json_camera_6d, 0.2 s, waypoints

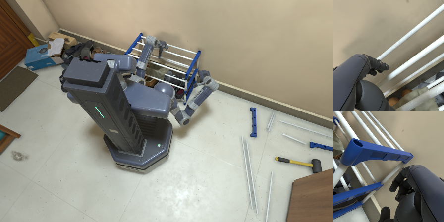R 258 -244 1488, -1 16 99, -20 -97 15, 18, tips 17 24 107, 17 70 108, 6 44 74, -10 40 66, -21 39 60. L -31 -472 1556, 4 45 89, -45 80 -39, 96, tips 15 12 123, 21 -102 125, 4 -106 126, -13 -107 121, -28 -104 102. Base. Camera 1586, -5 -48 -88
{"right": {"position": [0.258, -0.244, 1.488], "rotation": [-0.981, 0.191, -0.044, -0.195, -0.969, 0.153], "gripper": 0.018, "thumb": [0.017, 0.024, 0.107], "index": [0.017, 0.070, 0.108], "middle": [0.006, 0.044, 0.074], "ring": [-0.010, 0.040, 0.066], "little": [-0.021, 0.039, 0.060]}, "left": {"position": [-0.031, -0.472, 1.556], "rotation": [0.894, 0.383, -0.234, -0.447, 0.805, -0.390], "gripper": 0.096, "thumb": [0.015, 0.012, 0.123], "index": [0.021, -0.102, 0.125], "middle": [0.004, -0.106, 0.126], "ring": [-0.013, -0.107, 0.121], "little": [-0.028, -0.104, 0.102]}, "base": [0.000, 0.000, 0.000]}

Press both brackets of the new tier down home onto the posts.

{"right": {"position": [0.258, -0.244, 1.488], "rotation": [-0.981, 0.191, -0.044, -0.195, -0.969, 0.153], "gripper": 0.018, "thumb": [0.017, 0.024, 0.107], "index": [0.017, 0.070, 0.108], "middle": [0.006, 0.044, 0.073], "ring": [-0.010, 0.040, 0.066], "little": [-0.021, 0.039, 0.060]}, "left": {"position": [-0.033, -0.487, 1.529], "rotation": [0.894, 0.383, -0.233, -0.447, 0.805, -0.391], "gripper": 0.096, "thumb": [0.015, 0.013, 0.123], "index": [0.022, -0.106, 0.124], "middle": [0.004, -0.106, 0.126], "ring": [-0.013, -0.107, 0.121], "little": [-0.028, -0.105, 0.101]}, "base": [0.000, 0.000, 0.000]}
